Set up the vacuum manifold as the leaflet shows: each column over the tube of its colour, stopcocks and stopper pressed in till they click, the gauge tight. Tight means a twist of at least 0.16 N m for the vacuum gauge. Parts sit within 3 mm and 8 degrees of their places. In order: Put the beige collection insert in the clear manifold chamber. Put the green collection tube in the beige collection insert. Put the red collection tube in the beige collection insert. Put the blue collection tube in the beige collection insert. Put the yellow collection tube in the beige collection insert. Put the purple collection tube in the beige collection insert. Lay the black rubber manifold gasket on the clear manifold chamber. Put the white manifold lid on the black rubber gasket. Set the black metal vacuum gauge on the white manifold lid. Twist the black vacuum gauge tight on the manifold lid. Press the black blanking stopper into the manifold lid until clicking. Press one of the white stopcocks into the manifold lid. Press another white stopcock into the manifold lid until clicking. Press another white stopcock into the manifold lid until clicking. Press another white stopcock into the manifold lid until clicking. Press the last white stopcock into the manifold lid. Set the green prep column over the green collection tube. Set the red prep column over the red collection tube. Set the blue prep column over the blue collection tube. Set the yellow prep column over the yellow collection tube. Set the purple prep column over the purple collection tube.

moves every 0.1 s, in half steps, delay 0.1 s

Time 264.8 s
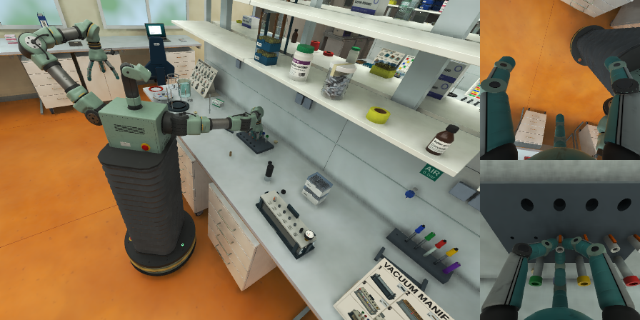C540 R557735598516598511491490599009t500488646i511506646m489506646e519663528 L307632574500600500600500491142t500582647i571459647m429459647e271583514

hold
R496494498t500508496i490494495m510494495
R496480498t500514492i483490489m517490489
R497466496t500518490i479488485m521487485
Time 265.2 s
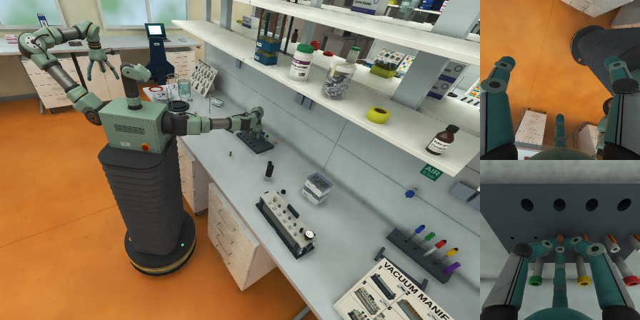C540 R556735598516598511491490599008t500488646i511506646m490506646e519663528 L307632574500600500600500491142t500582647i571459647m429459647e271583514

R498450495i479487485
R497444487
R497446461
R494454430499500502500
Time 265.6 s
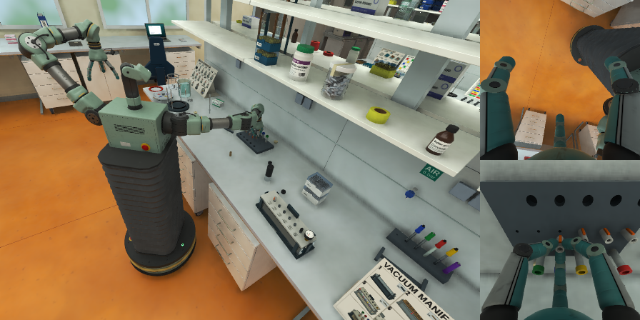C540 R556727597516598511491490599007t500488646i510506645m490506645e521659524 L307632574500600500600500491142t500582647i571459647m429459647e271583514

R494462394
R492466376499502502500
R491470360499502502500t500520488i477486482m522486483
R489472354498502504500t500522486i474484479m525484480
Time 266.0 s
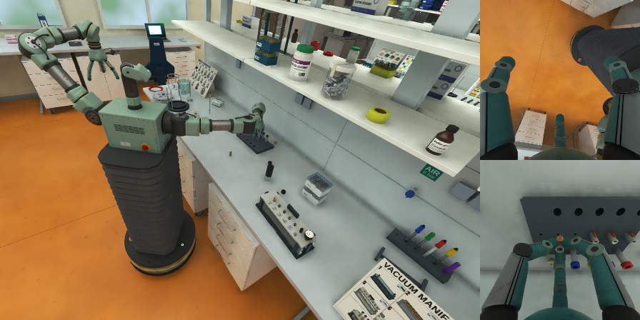C540 R556721579516598511491490599007t500488646i510506645m490506645e526656502 L307632574500600500600500491142t500582647i571459647m429459647e271583514

R491474351498502504500t500523485i473484478m526484479
R492474349
R495474346498502504500e483494362
R498474345i474483479e473498364
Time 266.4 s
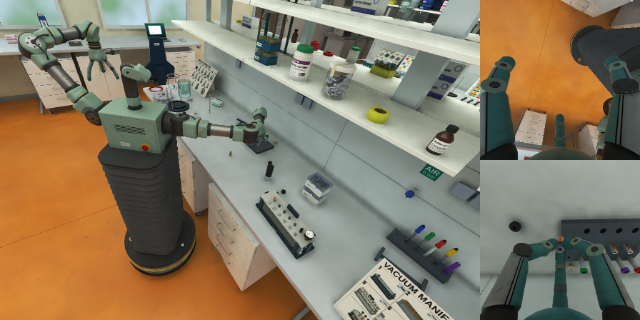C540 R555717553514598510493491599006t500489646i509506645m491507645e525654476 L307632574500600500600500492142t500582647i571459647m429459647e271583514

R502474347498502504500t500521487i477484481m522484482e466502374
R503472348496502503500t500523486i474483479m525483480
R506472347t500518490i480486485m519486486
R508474348496502503500t500516491i482487487m517487488
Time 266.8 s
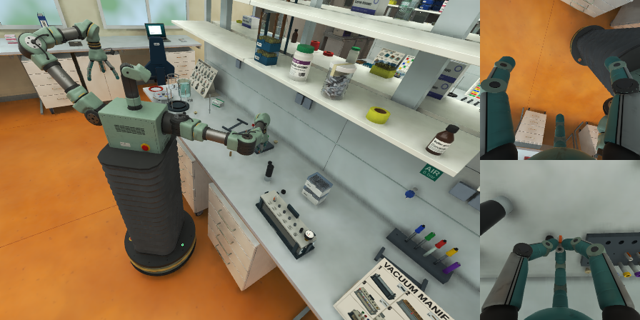C540 R555712526513599509494492599007t500488646i510506645m491506645e518653454 L307631574500600500600500492142t500582647i571459647m429459647e271583514

R512474348499502502500
R514472349499504502500m517487488e440488408
R517472348499504502500
R519472349
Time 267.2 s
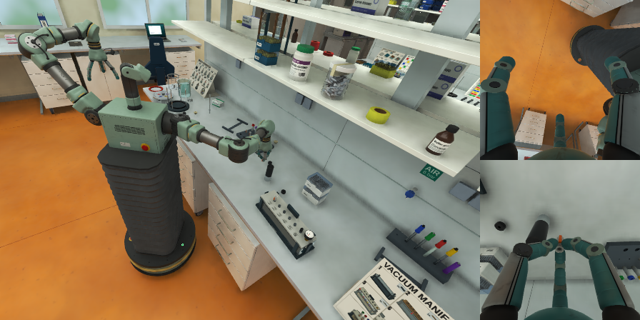C540 R558708499512599508496493600007t500488646i510506645m490506645e507650436 L307632574500600500600500491142t500582647i571459647m429459647e271583515

R521474348498502504500
R523474349
R527474350496502503500e457478461
R529474351497502501500
